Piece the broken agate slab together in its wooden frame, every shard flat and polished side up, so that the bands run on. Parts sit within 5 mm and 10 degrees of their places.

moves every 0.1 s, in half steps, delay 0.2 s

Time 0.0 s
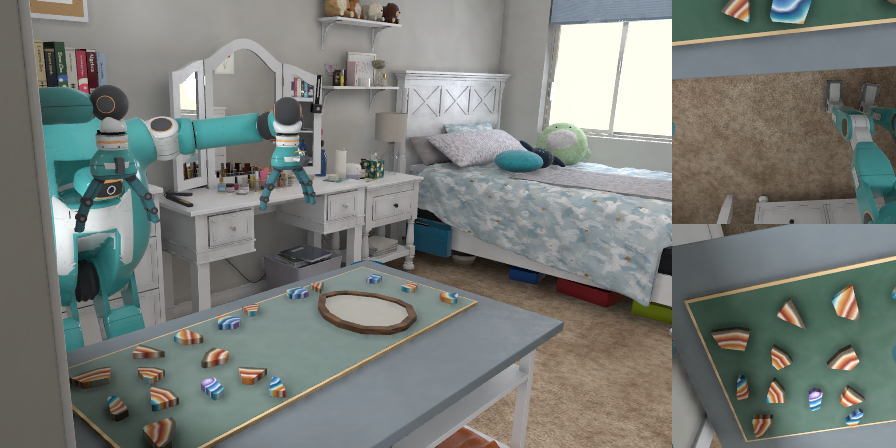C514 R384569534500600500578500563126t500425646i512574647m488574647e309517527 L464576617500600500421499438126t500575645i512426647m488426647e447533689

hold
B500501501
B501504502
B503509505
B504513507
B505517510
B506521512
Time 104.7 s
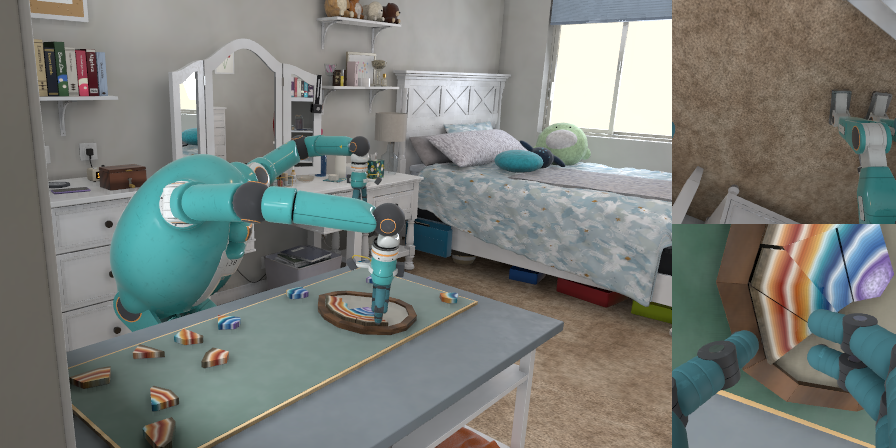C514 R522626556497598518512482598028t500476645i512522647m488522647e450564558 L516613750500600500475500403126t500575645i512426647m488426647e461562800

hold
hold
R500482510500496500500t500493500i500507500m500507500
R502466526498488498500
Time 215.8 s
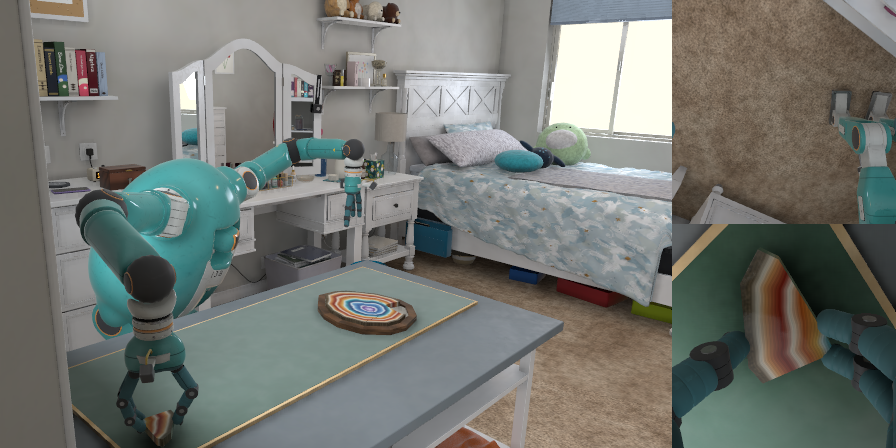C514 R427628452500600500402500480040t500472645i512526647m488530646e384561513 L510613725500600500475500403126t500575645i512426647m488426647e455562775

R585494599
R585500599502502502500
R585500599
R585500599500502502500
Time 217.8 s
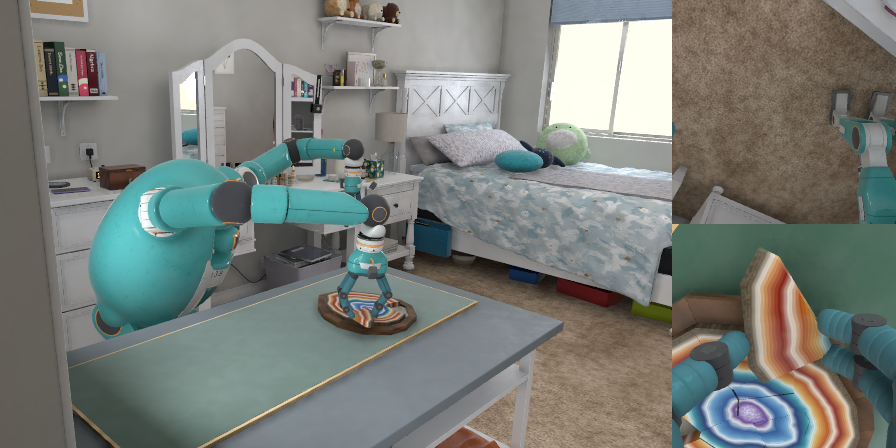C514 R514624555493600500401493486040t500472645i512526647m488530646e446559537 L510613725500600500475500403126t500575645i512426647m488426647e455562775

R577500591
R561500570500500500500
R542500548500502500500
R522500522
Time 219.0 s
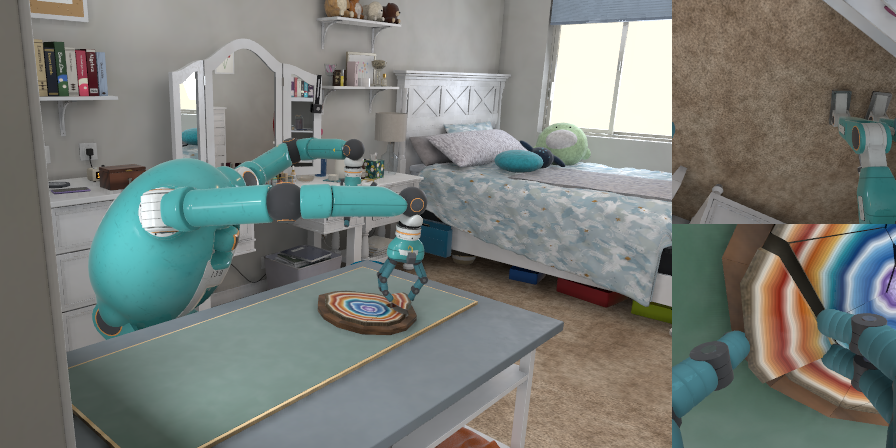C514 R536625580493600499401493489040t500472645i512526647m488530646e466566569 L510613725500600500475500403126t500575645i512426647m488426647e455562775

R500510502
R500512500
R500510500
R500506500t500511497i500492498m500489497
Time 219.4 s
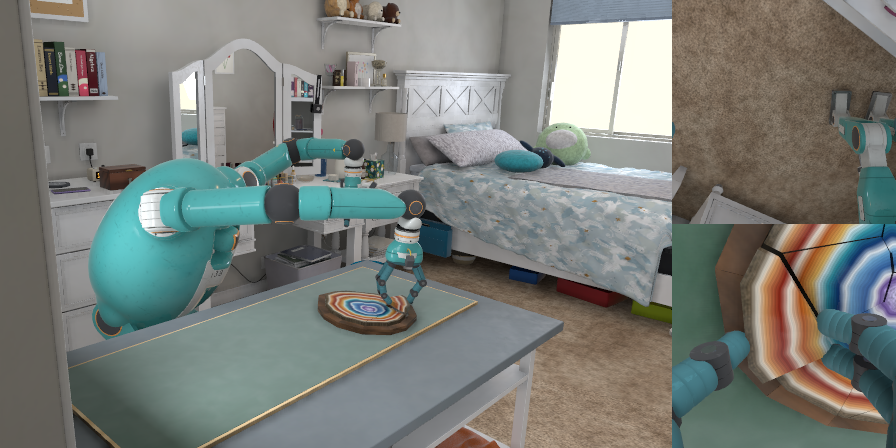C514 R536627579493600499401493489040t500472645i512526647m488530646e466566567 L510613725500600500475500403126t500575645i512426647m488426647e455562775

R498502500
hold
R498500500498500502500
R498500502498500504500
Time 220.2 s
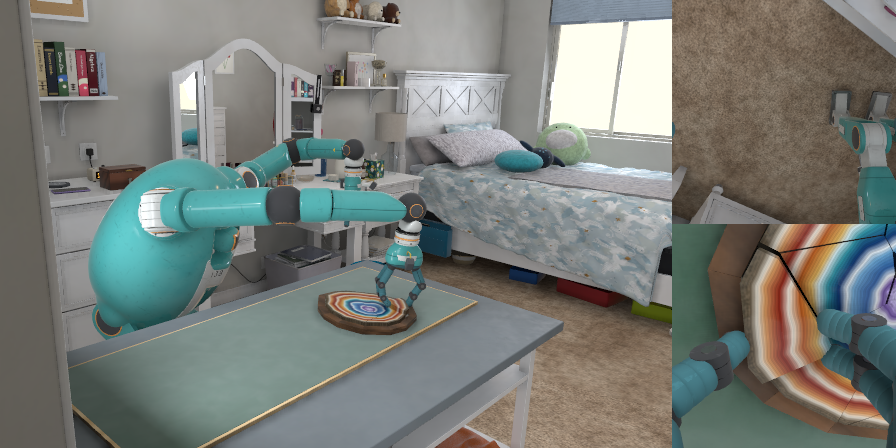C514 R535628580491600498401491490040t500471645i512526647m488530646e467568569 L510613725500600500475500403126t500575645i512426647m488426647e455562775

hold
R500500500
R500500500
hold
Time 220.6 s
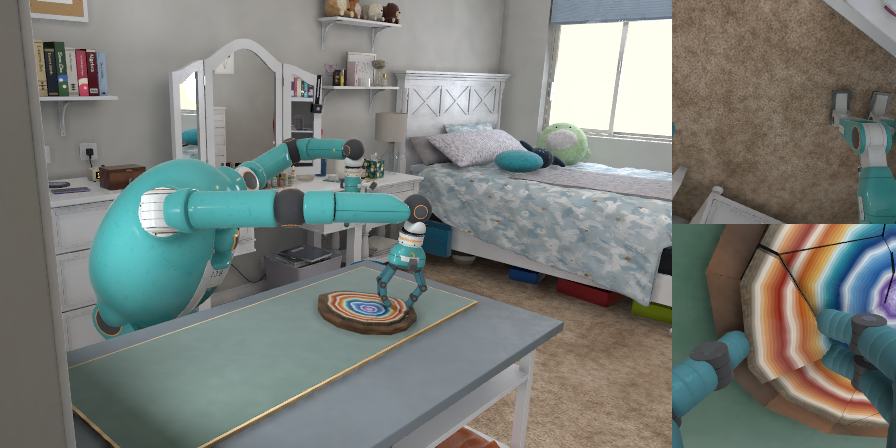C514 R536629580486599497402485490040t500471645i512526647m488530646e469571578 L510613725500600500475500403126t500575645i512426647m488426647e455562775

hold
Rt500505499i500496499m500495499
Rt500501500i500499500m500499500
Rt500499500i500502500m500501500
Rt500498500i500503500m500503500
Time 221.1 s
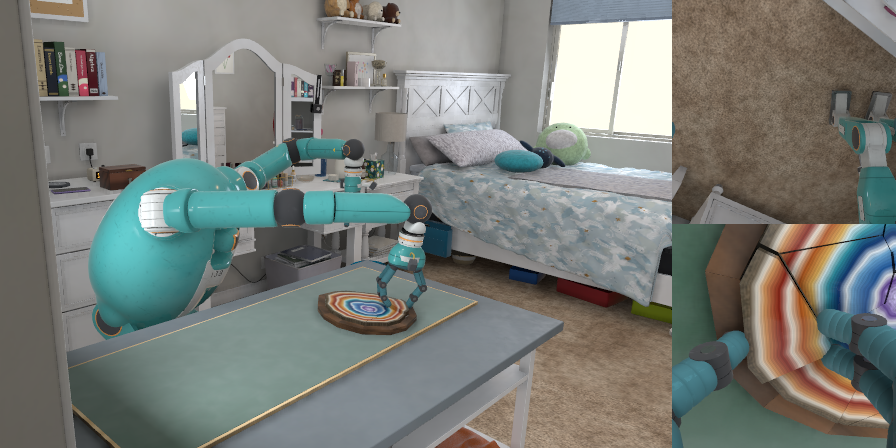C514 R536629580486599497402485490040t500471646i512526647m488530646e469571578 L510613725500600500475500403126t500575645i512426647m488426647e455562775

Rt500497500i500504500m500504500
Rt500497500
Ri500504500m500501500
Rm500499500
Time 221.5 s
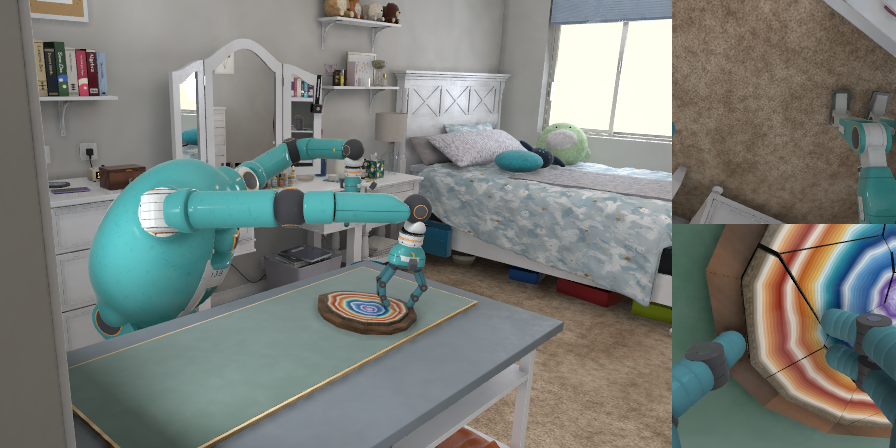C514 R536629580486599497402486490047t500467646i512530647m488534646e469571578 L510613725500600500475500403126t500575645i512426647m488426647e455562775

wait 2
R500496500
R500488500
R500480500
R500476500
R500482500
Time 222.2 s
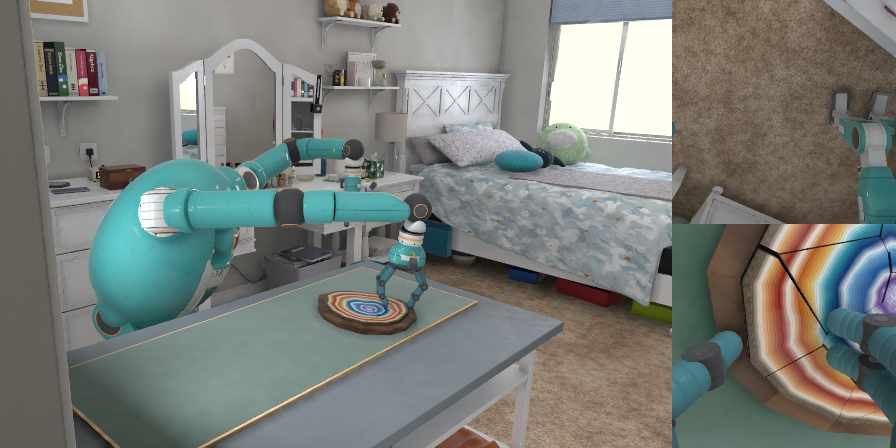C514 R536628580486599497402486490049t500466646i512533647m488533646e469570578 L510613725500600500475500403126t500575645i512426647m488426647e455562775

hold
R500498502
hold
hold
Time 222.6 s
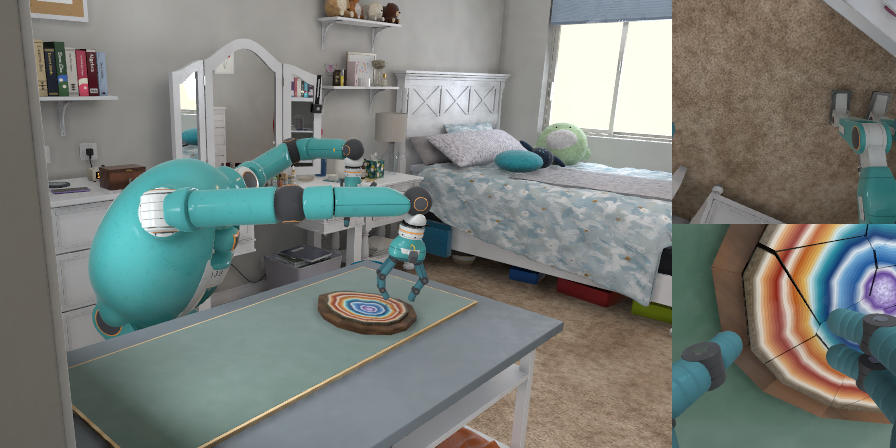C514 R536624580486599497402486490049t500466646i512533647m488533646e469569579 L510613725500600500475500403126t500575645i512426647m488426647e455562775

R500484500t500492500i500508500m500508500
R500466498t500483500i500516500m500516500
R498444496t500476500i500523500m500524501
R494428494t500476500i500523500m500523500
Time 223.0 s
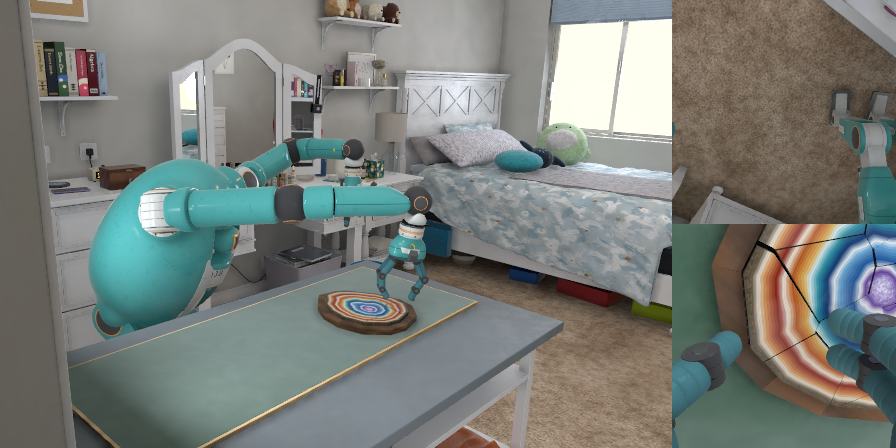C514 R536623580486599497402485490052t500465646i512534647m488534646e469569580 L510613725500600500475500403126t500575645i512426647m488426647e455562775

R490414486500500498500t500484499e490454492
R484412478500500496500m500508499e484440462
R478416466500500496500e473436430
R472428460502500494500e465442418
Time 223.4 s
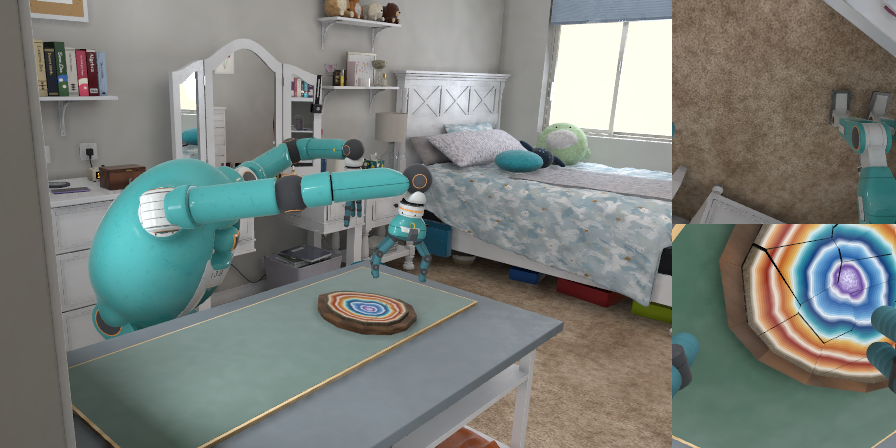C514 R535608578487599497401486490105t500438646i512560647m488560647e469562583 L510613725500600500475500403126t500575645i512426647m488426647e455562775

R466442446504500490500
R454478434502500492500
R453480432502500490500
R452496434502500490500
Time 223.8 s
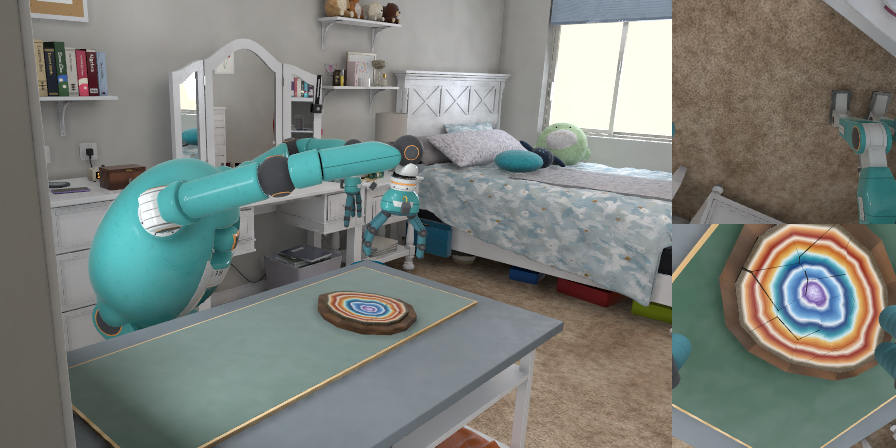C514 R529593570491600498401491489110t500436645i512562647m488563646e461550565 L510613725499600500475499403126t500575645i512426647m488426647e455562775

R462502446502500492500
R474502462502500496500
R486500480502500498500
R494500492
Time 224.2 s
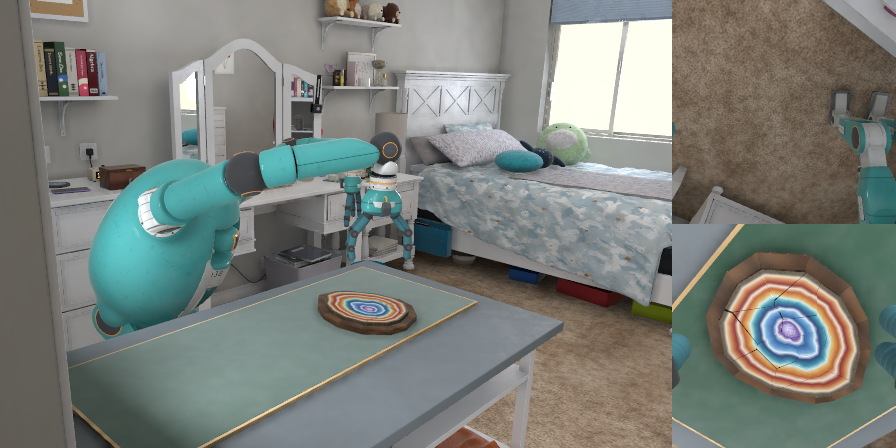C514 R520591556499600499401499490110t500436645i512562647m488563646e448546545 L510612725500600500475500403126t500575645i512426647m488426647e455562775

hold
hold
hold
hold
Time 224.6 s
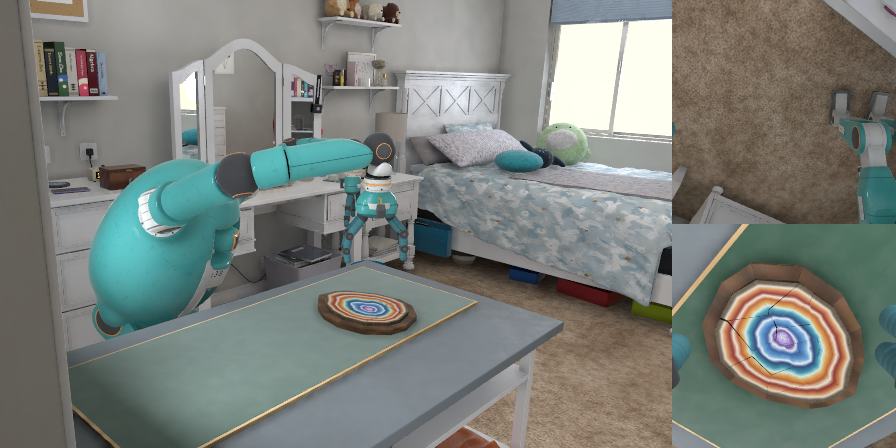C514 R518591553500600500401500489110t500436645i512562647m488563646e445546542 L510613725500600500475500403126t500575645i512426647m488426647e455562775

hold
hold
hold
hold
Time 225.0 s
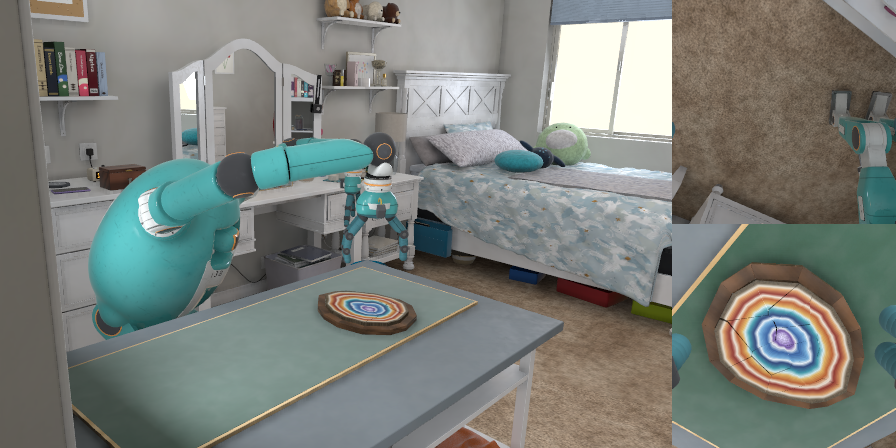C514 R518591553500600500401500490110t500436645i512562647m488563646e445546542 L510613725500600500475500403126t500575645i512426647m488426647e455562775

hold
hold
hold
hold
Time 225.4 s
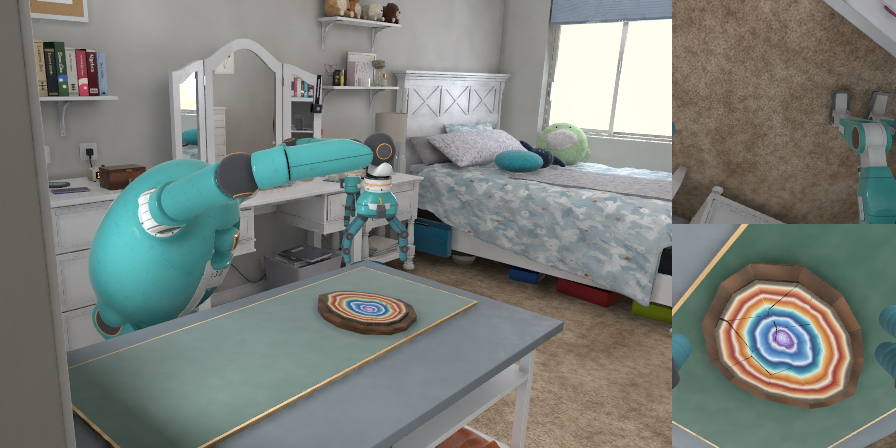C514 R518591553500600500401500490110t500436645i512562647m488563646e445546542 L510613725500600500475500403126t500575645i512426647m488426647e455562775

done
